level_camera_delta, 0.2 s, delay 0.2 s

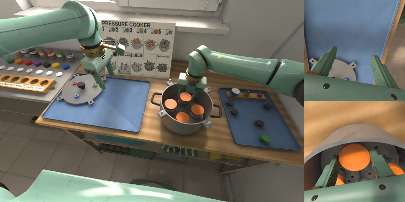R 168 463 365, -2 100 0, 97 2 -26, 57. L -182 341 357, 1 100 1, -26 1 -96, 66. Base. Head 8 54. Camera 1316, 0 81 59, 100 0 0

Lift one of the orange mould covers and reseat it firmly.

R500490500500500500490 L500500500 B500500500
